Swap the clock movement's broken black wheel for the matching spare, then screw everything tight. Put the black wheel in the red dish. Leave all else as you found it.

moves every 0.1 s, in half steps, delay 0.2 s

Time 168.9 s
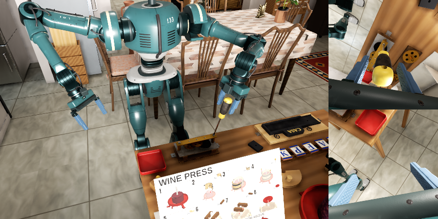C538 R423663440545586475452500412110e361566495 L563649440480598496554508416060e606607508

hold
hold
L500500500500500500460
L500500500500500500460
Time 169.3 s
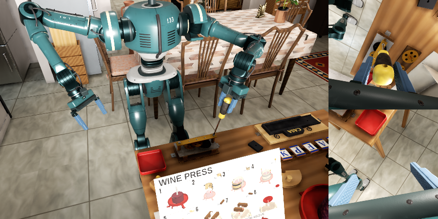C538 R423663440545586475452500412110e361566495 L562649439482598496554507416044e605606508

L500500500500500500465
hold
hold
hold
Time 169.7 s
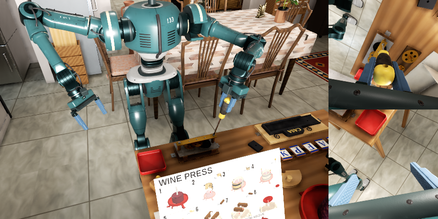C538 R423663440545586475452500412110e361566495 L562649439482598496554507416032e605606508

L492500497502500494500
L487500498501500488500
L477502498501500481500
L474504495503500480500
L475506494504500481500
